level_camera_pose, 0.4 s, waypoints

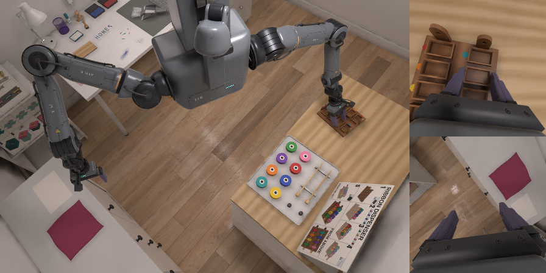R -585 1122 343, -5 99 -16, -94 -11 -33, 94. L 628 1440 760, 33 84 -43, -80 0 -60, 57. Base. Camera 1472, -8 90 43, 100 9 0
R354780336495599484406489467094 L657860440533584457420500440057 B500500500

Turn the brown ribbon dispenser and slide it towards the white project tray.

L657860433545584468442500418047
